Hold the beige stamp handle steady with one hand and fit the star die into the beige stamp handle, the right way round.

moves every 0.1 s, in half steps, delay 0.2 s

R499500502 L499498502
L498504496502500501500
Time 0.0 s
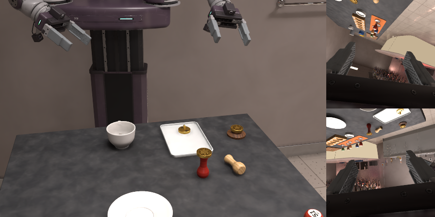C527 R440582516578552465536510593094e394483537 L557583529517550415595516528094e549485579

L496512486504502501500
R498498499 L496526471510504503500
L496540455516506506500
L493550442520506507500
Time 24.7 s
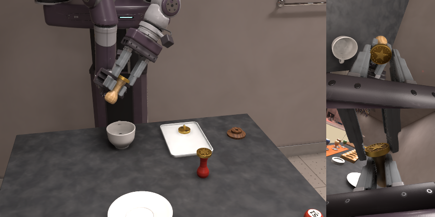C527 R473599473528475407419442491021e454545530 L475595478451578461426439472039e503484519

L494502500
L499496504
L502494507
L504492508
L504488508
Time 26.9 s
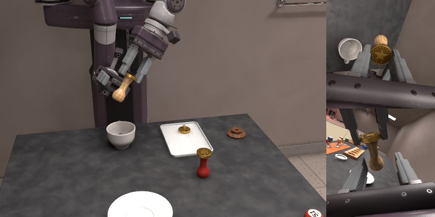C527 R470601480528480406419442488055e453544536 L483595478455579459424442471039e508483521

R478510495506504502500 L585526480494496485500e548524493
R477508496502502501500 L585526480493496486500e546526494
R477506499497502500500 L585522480492496485500e546524494
R477506499 L586522481493496484500
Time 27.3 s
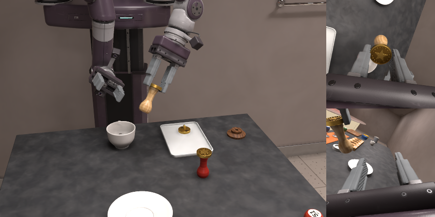C527 R466604478525488404420441487055e451543534 L501601473464582455419449471039e518489519

R476508498497502500500 L586522481494494482500
R476508498 L588522482495494478500
R478510498500502500500 L589522481496492476500
R477508496503504500500 L585528483499492473500
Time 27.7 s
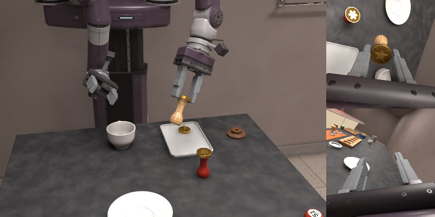C527 R461606478524486404420441489055e448547532 L521607468475583450414457471039e527494518

R477508496504504501500 L584536481500492472500
R480508496 L576544480503492471500
R481508497 L566552480504492470500
R483506499499502502500 L551552483505492473500
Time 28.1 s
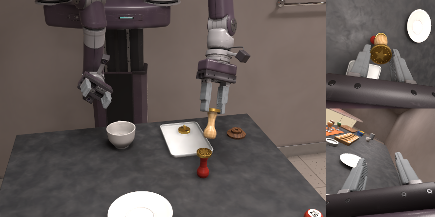C527 R456608476522488403420440489055e445548531 L540615463494586449409474467039e532502516

R487502500 L534542487504494480500
R493500502 L523534491503496484500
R495500503 L522532492502498486500
R495498503498500499500 L518534494502498488500
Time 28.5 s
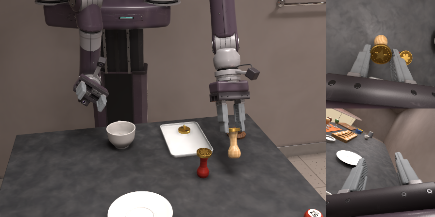C527 R454610476521488403421440490055e444549530 L550626459511587453408491462039e531514513

R496498502 L512536495501498490500
L507534498501498490500
L498526506
L491520514
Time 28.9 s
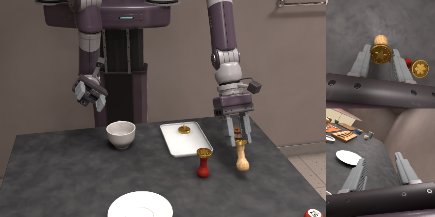C527 R453610476521488403421440490055e443549530 L555635457518587454408498461039e528527518

L488520521
L487520528
L484526531
L485526527
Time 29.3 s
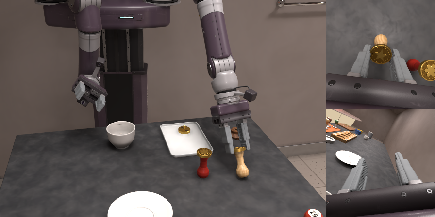C527 R453610476521488403421440490055e443549530 L553640460520586453408500460039e525534525

L485526527
L487526525e487530525
L489524519
L492520516
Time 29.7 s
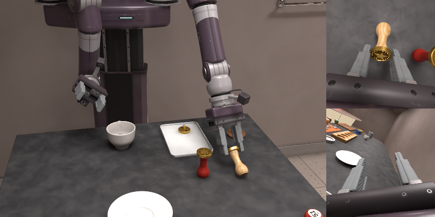C527 R453610476521488403421440490055e443550530 L551645466520586454408500461039e522540531

L493516512
L494514510
L494510508
L496504505
